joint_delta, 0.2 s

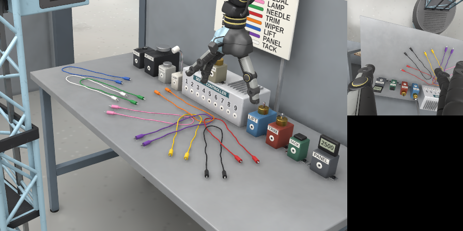R joints 54 47 9 119 -23 16 -116, 437 -404 327, 0 0 -100, 0 100 0, 152, tips 0 -92 176, 30 124 158, 0 90 178, -30 124 158. Torso joints 885. Camera -596 -1159 866, 65 61 -45, 70 -72 4

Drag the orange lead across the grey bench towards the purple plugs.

R479507502509500479513489t500510500i500501499m500490500r500501499
